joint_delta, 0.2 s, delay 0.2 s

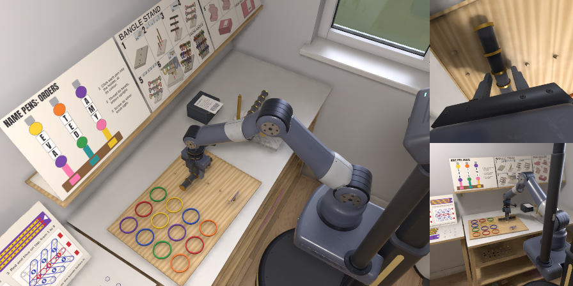R joints -12 58 63 0 58 106, 615 117 834, 0 0 -100, -100 7 0, 45. Torso joints 488. Base. Camera 90 815 2078, 34 -54 -77, -85 -53 0

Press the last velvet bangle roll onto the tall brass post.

R500501499500500501461 B500500500
